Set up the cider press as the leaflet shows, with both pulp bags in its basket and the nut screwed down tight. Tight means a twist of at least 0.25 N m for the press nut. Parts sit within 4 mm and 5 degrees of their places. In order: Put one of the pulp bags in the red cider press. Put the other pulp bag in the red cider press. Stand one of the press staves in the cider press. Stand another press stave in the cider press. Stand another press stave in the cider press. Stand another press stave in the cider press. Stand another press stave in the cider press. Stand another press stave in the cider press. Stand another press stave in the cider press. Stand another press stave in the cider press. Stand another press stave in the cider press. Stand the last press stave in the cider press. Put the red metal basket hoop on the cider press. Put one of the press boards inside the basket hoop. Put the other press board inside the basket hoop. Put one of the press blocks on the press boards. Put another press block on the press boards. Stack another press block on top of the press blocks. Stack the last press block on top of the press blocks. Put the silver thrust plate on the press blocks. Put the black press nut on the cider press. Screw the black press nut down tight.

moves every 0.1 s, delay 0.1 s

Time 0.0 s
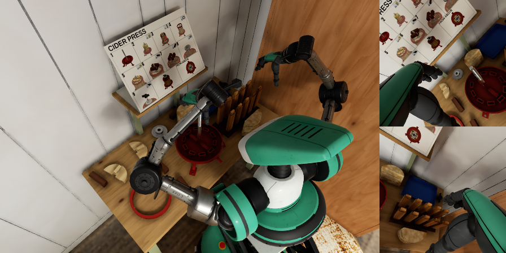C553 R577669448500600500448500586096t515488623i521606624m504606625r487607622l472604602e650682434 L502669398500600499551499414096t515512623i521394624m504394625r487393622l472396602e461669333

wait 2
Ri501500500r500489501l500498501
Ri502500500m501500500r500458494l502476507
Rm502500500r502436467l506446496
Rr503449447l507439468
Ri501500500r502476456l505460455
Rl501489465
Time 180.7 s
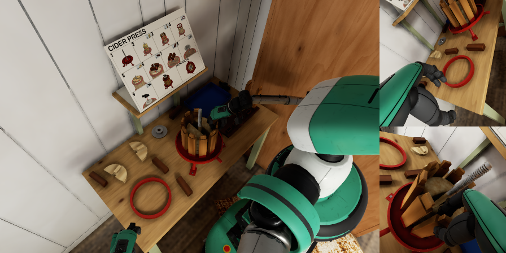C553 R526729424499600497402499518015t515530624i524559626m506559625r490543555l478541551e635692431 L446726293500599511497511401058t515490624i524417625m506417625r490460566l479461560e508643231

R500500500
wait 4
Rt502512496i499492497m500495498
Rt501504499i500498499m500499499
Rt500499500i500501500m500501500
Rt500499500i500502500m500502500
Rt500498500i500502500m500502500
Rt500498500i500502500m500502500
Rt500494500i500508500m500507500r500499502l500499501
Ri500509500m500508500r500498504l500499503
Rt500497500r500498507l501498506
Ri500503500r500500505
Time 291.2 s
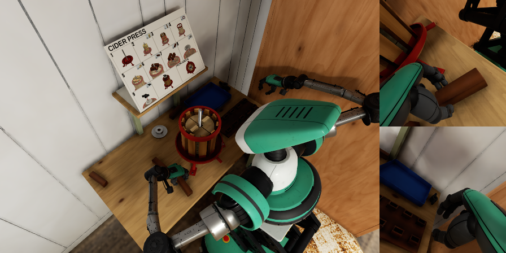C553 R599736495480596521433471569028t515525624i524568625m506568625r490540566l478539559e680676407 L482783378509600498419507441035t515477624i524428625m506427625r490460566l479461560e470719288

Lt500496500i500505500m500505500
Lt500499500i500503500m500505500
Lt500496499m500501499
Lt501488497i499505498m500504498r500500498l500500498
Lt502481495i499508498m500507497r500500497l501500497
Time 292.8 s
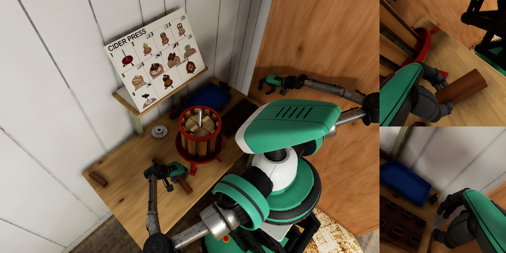C553 R599736495480596521433471569028t515525624i524568625m506568625r490540566l478539559e680676407 L482772378509600499422506438027t515474624i524432625m506432625r490459557l478459552e470715285

L501447500500485499500
L501451501500482499500r500499499
L501456501500481500500
L502461502499480500500
L503463502500480499500
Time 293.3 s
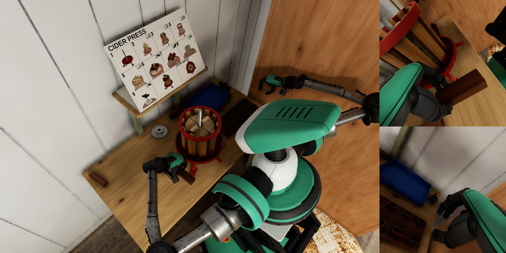C553 R599736495480596521433471569028t515525624i524568625m506568625r490540566l478539559e680676407 L482750378509600501441506419027t515474624i524432625m506432625r490458556l478458551e474706278

L503465503500480499500
L503466504500481499500
L504466505500481500500
L506466506500480500500
L507466507500480500500
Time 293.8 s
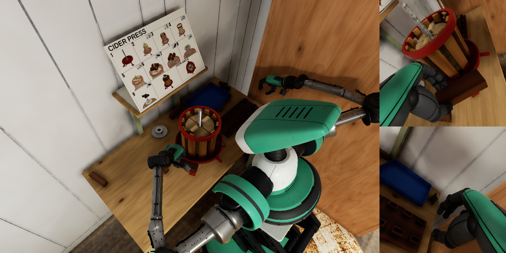C553 R599736495480596521433471569028t515525624i524568625m506568625r490540566l478539559e680676407 L483732381508600504472506404027t515474624i524432625m506432625r490458556l478458551e476701275

L508467509500480499500
L509468511501481499500e490498514
L511470513501480500500
L513473515500480500500
L515477517500480499500
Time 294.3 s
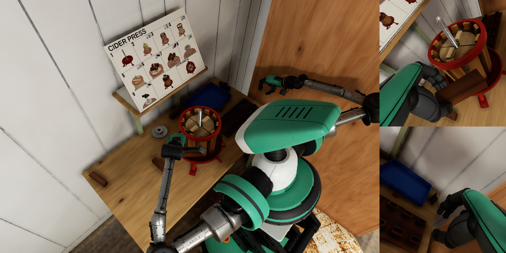C553 R599736495480596521433471569028t515525624i524568625m506568625r490540566l478539559e680676407 L488716386506600507507507400027t515474624i524432625m506432625r490458556l478458551e470701283

L517482520500481499500
L519487522500480500500
L520491524500480500500
L521494526501480500500
L522498527501480500500
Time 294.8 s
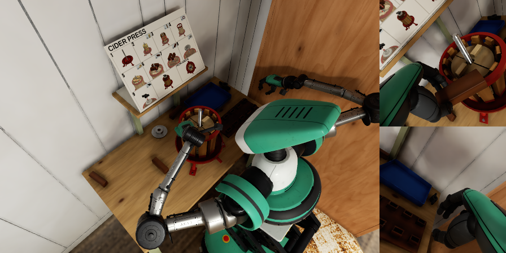C553 R599736495480596521433471569028t515525624i524568625m506568625r490540566l478539559e680676407 L496709397504600509541506409027t515474624i523432625m506432625r490458556l478458551e462698309

L523501527500481500500
L523503526500482500500
L520503524500484501500e508478547
L516503519500487501500e509476533
L510502513501491501500e508482521
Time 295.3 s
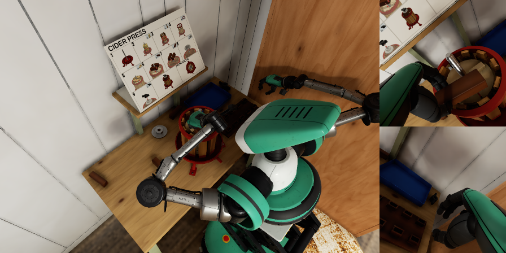C553 R599736495480596521433471569028t515525624i524568625m506568625r490540566l478539559e680676407 L508710411500600509568507427027t515474624i523432625m506432625r490458556l478458551e464688334

L505501506e504493510
Le501498502
L500499499500500499500
hold
hold
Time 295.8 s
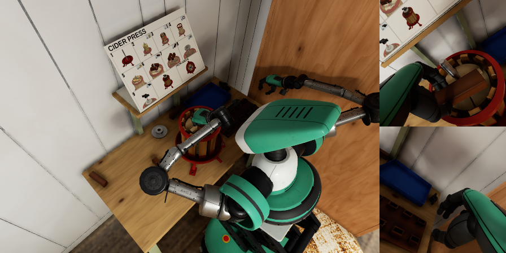C553 R599736495480596521433471569028t515525624i524568625m506568625r490540566l478539559e680676407 L509710413499600510571507430027t515474624i523432625m506432625r490458556l478458551e465686337

L494505507501501499500
L488511513502501498500
L489517511
L496519504m500508498
L500513500
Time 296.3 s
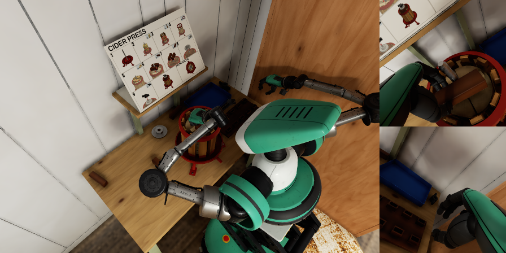C553 R599736495480596520433471569028t515525624i524568625m506568625r490540566l478539559e680676407 L505715416501599511571507430027t515474624i523432625m506432625r490458556l478458551e463691335

hold
hold
hold
hold
L501500500500499501500
L501501500500499502500
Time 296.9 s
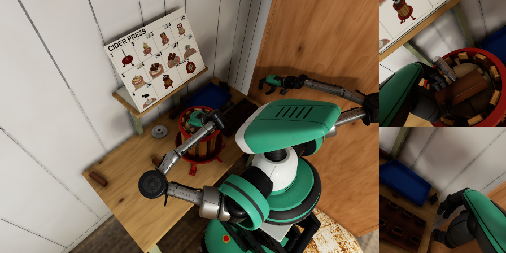C553 R599736495480596521433471569028t515525624i524568625m506568625r490540566l478539559e680676407 L506718416500599512571508430027t515474624i524432625m506432625r490458556l478458551e463692335

L501503500
L500505500
L500506500
L500506500
L500505500
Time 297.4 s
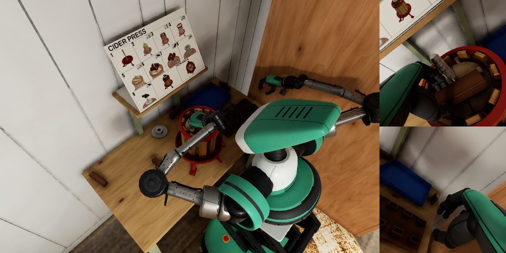C553 R599736495480596521433471569028t515525624i524568625m506568625r490540566l478539559e680676407 L506721416499599511571508430027t515474624i524432625m506432625r490458556l478458551e463692336

L500505499
L500506499
L500506500
L500506500
L500505500
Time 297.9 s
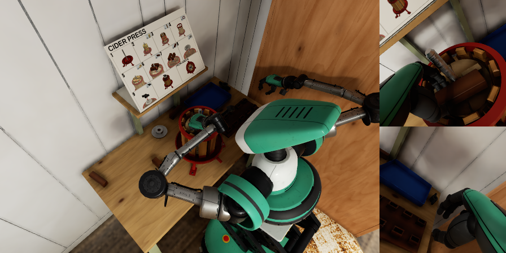C553 R599736495480596521433471569028t515525624i524568625m506568625r490540566l478539559e680676407 L506723416499599512571509430027t515474624i524432625m506432625r490458556l478458551e463694335

L500499500
hold
hold
hold
hold
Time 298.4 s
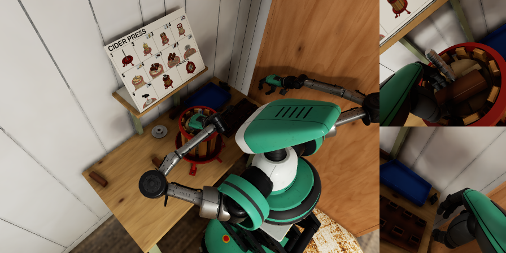C553 R599736495480596520433471569028t515525624i524568625m506568625r490540566l478539559e680676407 L506723416500599511571508430027t515474624i524432625m506432625r490458556l478458551e463694336

hold
Lt501486497i499508498m500507498
Lt501495499i500503499m500503499
Lt500501500i500499500m500499500
Lt500501500
Lt500501500i500498500m500498500
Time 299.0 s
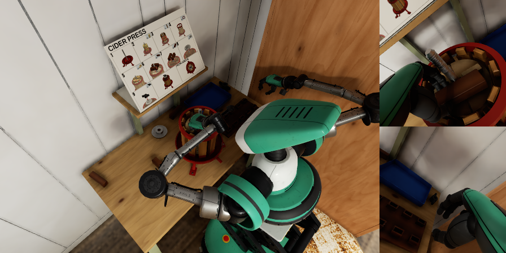C553 R599736495480596521433471569028t515525624i524568625m506568625r490540566l478539559e680676407 L506723416500599511571508430030t515475624i524430625m506430625r490458556l478458551e463694336

Lt500502500i500498500m500498500
Lt500502500i500497500m500497500
Li500499500m500498500
Lt500502500m500499500r500500503l500501504
L500497500r500501504l500501503
L501494499r500502507l501502506
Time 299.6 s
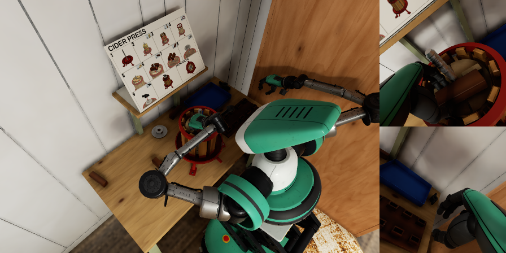C553 R599736495480596521433471569028t515525624i524568625m506568625r490540566l478539559e680676407 L506723416500599511571508430036t514478624i524428625m506427626r490458559l478459554e463694336

L501491499r500501504l500501503
L500489499t501500500r500500504l500500503
L498486500r500500502l500500502
L496484499r500500502
L492484496r500500502
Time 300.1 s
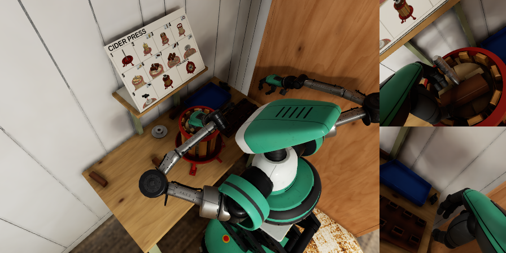C553 R599736495480596521433471569028t515525624i524568625m506568625r490540566l478539559e680676407 L505717416499599511571508430036t515479624i524428625m506427625r490459564l478460558e463692336

L486484494499501500500r500500502l501500501
L476489489498506501500r500501501
L468495486498511502500
L463503482498515503500
L462508482497518503500e499512449
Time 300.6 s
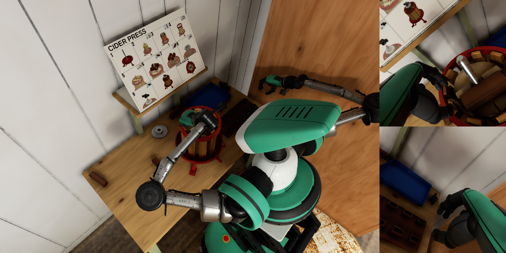C553 R599736495480596520433471569028t515525624i524568625m506568625r490540566l478539559e680676407 L490713409498600508558508419036t515479624i524428625m506427625r490460566l479460559e461694321

L464513483497519503500
L467517485497519503500
L471520487497519504500
L475522489497519504500
L478525492498519504500
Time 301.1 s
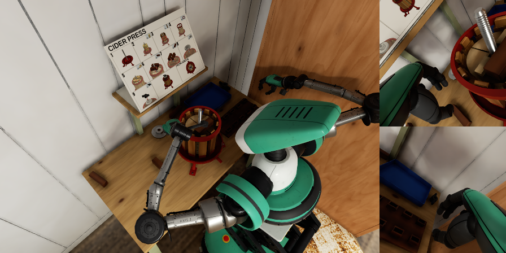C553 R599736495480596521433471569028t515525624i524568625m506568625r490540566l478539559e680676407 L475723402495600504527505404036t515479624i524428625m506427626r490460566l479460559e463700300

L481527494498519504500
L484530495498520504500
L487532497499520505500
L489534498499519505500
L490535498499519505500
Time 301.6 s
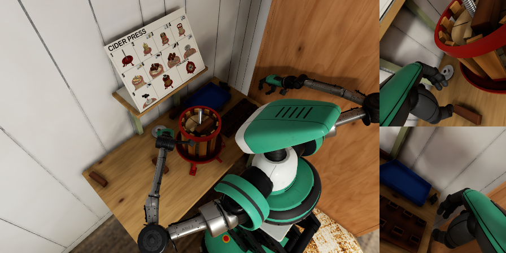C553 R599736495480596521433471569028t515525624i524568625m506568625r490540566l478539559e680676407 L468737401489599504496504400036t515479624i524428625m506427626r490460566l479460559e466705292

L490535498499519504500
L489535498500519505500
L489535498501519505500e502505497
L489535497501519505500
L488534497501519505500
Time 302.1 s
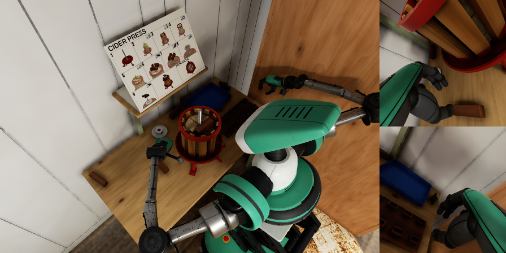C553 R599736495480596521433471569028t515525624i524568625m506568625r490540566l478539559e680676407 L463755400483598509463502407036t515479624i524428625m506427626r490460566l479460559e467709291

L488536496501520505500
L488534497501519505500
L490532497501518504500
L492527498501515503500
L494521498501511503500
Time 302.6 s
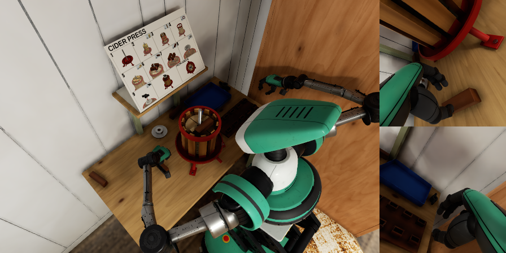C553 R599736495480596521433471569028t515525624i524568625m506568625r490540566l478539559e680676408 L457772398480597516436500423036t515479624i524428625m506427626r490460566l479460559e467714294

L497511499501507502500
L499504499
hold
hold
L500508499t500505500i500495500m500496500
L500517498
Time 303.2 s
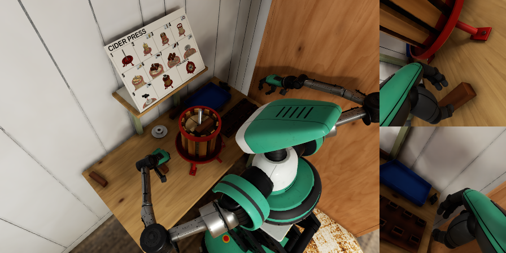C553 R599736495480596521433471569028t515525624i524568625m506568625r490540566l478539559e680676408 L456776398480596519431500427038t515479624i524427625m506427626r490460566l479460559e467716294

L501522498
L500519499
L500511500
hold
hold
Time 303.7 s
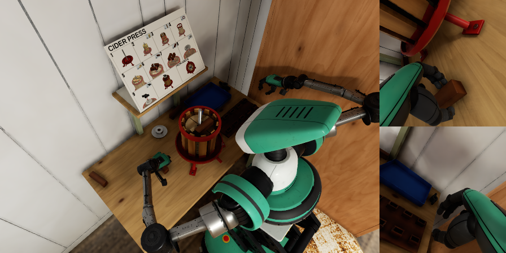C553 R599736495480596521433471569028t515525624i524568625m506568625r490540566l478539559e680676408 L457783397480596518431500427045t515483624i524423625m506423626r490460566l479460559e467718295

hold
Lt500494500i500505500m500505500
hold
Li500505500m500505500
Lt500496500i500505500m500506500
Lt500496500i500505500m500506500
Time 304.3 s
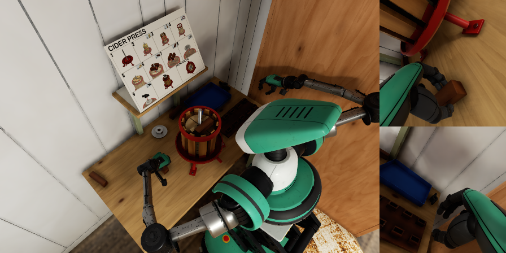C553 R599736495480596521433471569028t515525624i524568625m506568625r490540566l478539559e680676408 L457783397480596518431500427033t515477624i524429625m506429626r490460566l479460559e467718295

Li500505500m500506500
Lt500501500i500505500m500501499
Lt500496499i500502499m500503498
Lt501488498i499504499m500506498r500499498l500500499
Lt502480495i499506498m500508497r500500497l500500497
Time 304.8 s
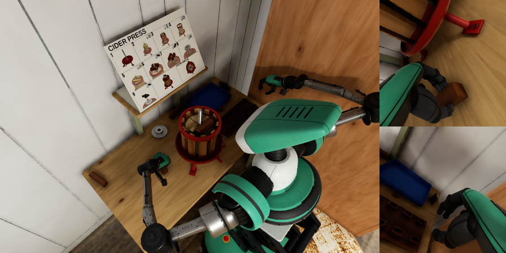C553 R599736495480596521433471569028t515525624i524568625m506568625r490540566l478539559e680676408 L457783397480596518431500427029t515476624i524433625m506433625r490460566l479460559e467718295

Lt502480495i499508498m500509497
Li499509498m499510497r500500497
Lr500500497l501499498
Ll501499498
Lt501481495r500500497l501499498
L501495499l500500498
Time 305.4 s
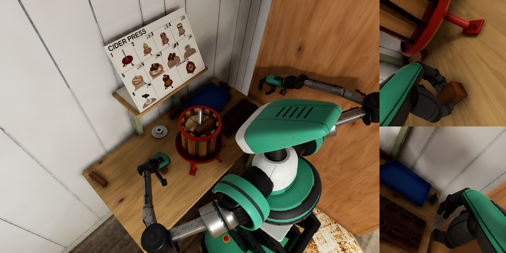C553 R599736495480596521433471569028t515525624i524568625m506568625r490540566l478539559e680676408 L457783397480596518431500427027t515475624i524433625m506433625r490460561l479460555e467718295

L501488499e498492499
L501476501r500499497l500500498
L502464502500499500500
L503454503500496500500
L505448505500493500500r499499499l500499499
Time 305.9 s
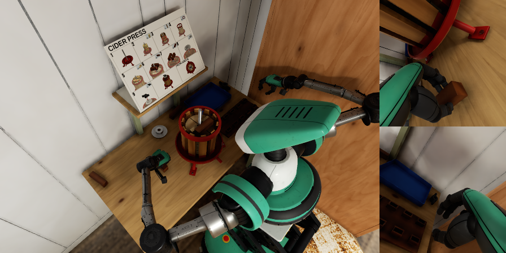C553 R599736495480596521433471569028t515525624i524568625m506568625r490540566l478539559e680676407 L457772398480596518432500426027t515475624i524433625m506433626r490459557l479459552e467713293

L508446508500490500500
L509445509500488500500
L511445511500486500500r500498499
L512445513500485500500e495485510
L514446514500483499500
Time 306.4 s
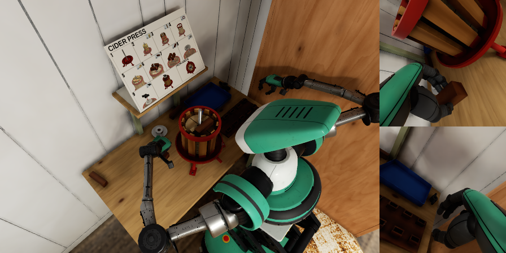C553 R599736495480596521433471569028t515525624i524568625m506568625r490540566l478539559e680676407 L461745402476596514448499414027t515475624i524433625m506433626r490458556l478458551e465707295

L515446515500482499500
L517448516500482500500
L517448517500481500500
L518450518500481500500e494478534
L519452519500481500500e497472539
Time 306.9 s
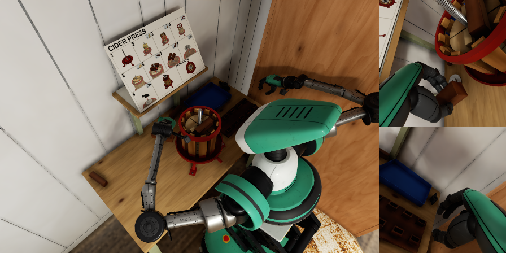C553 R599736495480596521433471569028t515525624i524568625m506568625r490540566l478539559e680676407 L469719410473596506478500402027t515475624i524433625m506433626r490457556l478458551e462698309

L521456520500481500500
L522460521500480500500
L523467522500480500500
L524474523500481501500
L525482525500481501500
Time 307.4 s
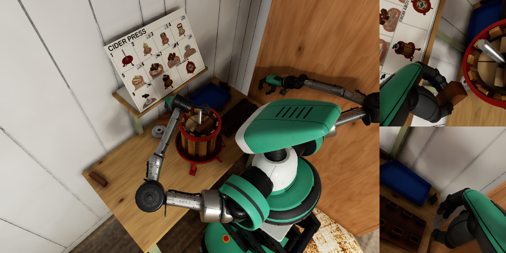C553 R599736495480596521433471569028t515525624i524568625m506568625r490540566l478539559e680676407 L479699421473596496512499401027t515475624i524433625m506433626r490457556l478458551e464684331

L525490527500481500500
L525498527500480500500t500481495m500509497
L525506526501481501500
L525513524501481501500e521489535
L523519521500481500500e521490531
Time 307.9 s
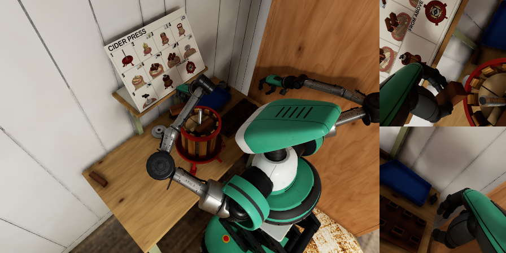C553 R599736495480596521433471569028t515525624i524568625m506568625r490540566l478539559e680676407 L491697434475596487545499411027t515475624i524433625m506433626r490457556l478458551e473676351

L521522515500482500500e520491526
L517524508500483500500e516489516
L513523502501486500500e512489509
L508517498501489500500e508488502
L505512496500493500500e506492502
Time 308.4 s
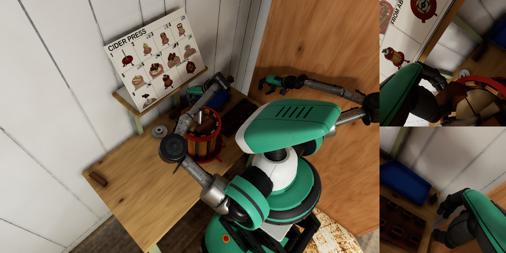C553 R599736495480596521433471569028t515525624i524568625m506568625r490540566l478539559e680676408 L500708439480596481569500427027t515475624i524433625m506433626r490457556l478458551e481671359

Le503495500
hold
hold
hold
L505507496500499503500e503495500
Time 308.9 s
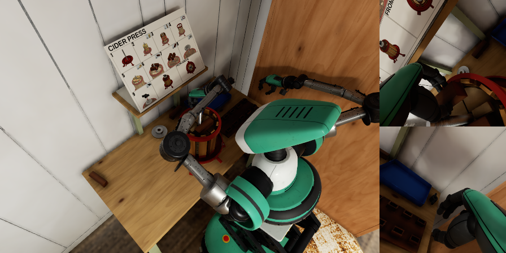C553 R599736495480596521433471569028t515525624i524568625m506568625r490540566l478539559e680676407 L501710438481596480572499430027t515475624i524433625m506433626r490457556l478458551e482670359

L509514494500498505500e507490501
L508518495500499504500e506493502
L503516498
L500511499
hold
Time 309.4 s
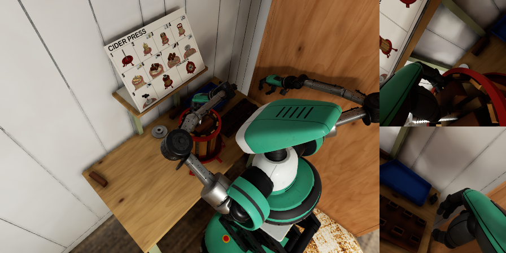C553 R599736495480596520433471569028t515525624i524568625m506568625r490540566l478539559e680676407 L503718436477595479573503431027t515475624i524433625m506433626r490457556l478458551e483668360

hold
L501499500
hold
hold
L500500500
L500501500
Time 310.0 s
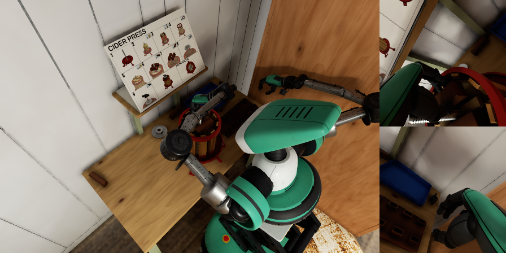C553 R599736495480596521433471569028t515525624i524568625m506568625r490540566l478539559e680676407 L504718436477595479573503431027t515475624i524433625m506433626r490457556l478458551e483668360

L500502501
L500504500
L500505500
L499506500
L499505500
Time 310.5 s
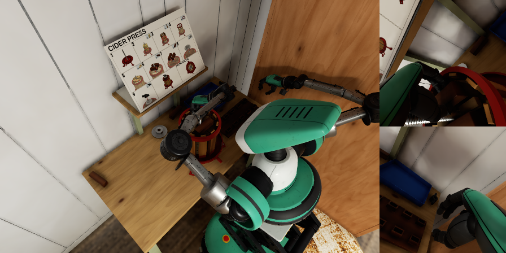C553 R599736495480596521433471569028t515525624i524568625m506568625r490540566l478539559e680676407 L503720437477595479573503431027t515475624i524433625m506433626r490457556l478458551e483669360

L500506499
L500506499t502481495
L500506500
L500505500
L501505500
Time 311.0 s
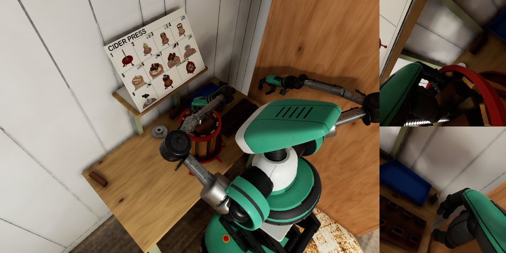C553 R599736495480596521433471569028t515525624i524568625m506568625r490540566l478539559e680676407 L503723436477595479573503432027t515475624i524433625m506433626r490457556l478458551e482671361

L500499500
L500499500
hold
hold
hold
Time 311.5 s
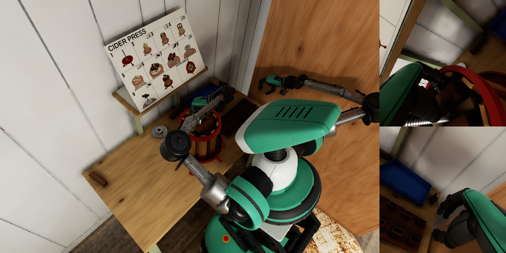C553 R599736495480596520433471569028t515525624i524568625m506568625r490540566l478539559e680676407 L503723437477595479573503431027t515475624i524433626m506433626r490457556l478458551e482671361

hold
Lt502482495
Lt501491498i499504499m500505499
L501500499t500501500i500499500m500500501
Lm500499500
Lt500502500i500499500m500498499
Lt500502500i500498500m500498499
